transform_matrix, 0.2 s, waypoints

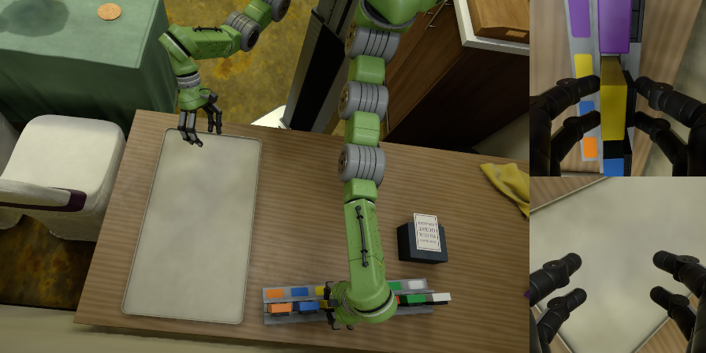R 538 88 175, 14 58 -80, 92 21 32, 62, tips 18 -39 146, 18 39 147, -18 39 147, -18 -39 146. L 518 679 110, 3 8 -100, 55 83 8, 28, tips 18 22 146, 18 -22 146, -18 -22 146, -18 21 146. Base. Camera 731 505 981, -30 -24 -92, -80 60 10
right matrix: -0.353 0.925 0.143 0.538 0.789 0.212 0.577 0.088 0.503 0.316 -0.804 0.175; gripper: 0.062; thumb: 0.018 -0.039 0.146; index: 0.018 0.039 0.147; middle: -0.018 0.039 0.147; ring: -0.018 -0.039 0.146
left matrix: -0.833 0.553 0.031 0.518 0.554 0.829 0.076 0.679 0.017 0.081 -0.997 0.110; gripper: 0.028; thumb: 0.018 0.022 0.146; index: 0.018 -0.022 0.146; middle: -0.018 -0.022 0.146; ring: -0.018 0.021 0.146
base: 0.000 0.000 0.000

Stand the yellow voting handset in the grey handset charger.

right matrix: -0.353 0.925 0.143 0.539 0.789 0.211 0.577 0.088 0.504 0.317 -0.804 0.175; index: 0.018 0.038 0.147
left matrix: -0.833 0.553 0.030 0.519 0.553 0.829 0.076 0.678 0.017 0.080 -0.997 0.110; gripper: 0.031; thumb: 0.018 0.023 0.146; index: 0.018 -0.024 0.146; middle: -0.018 -0.024 0.146; ring: -0.018 0.023 0.146
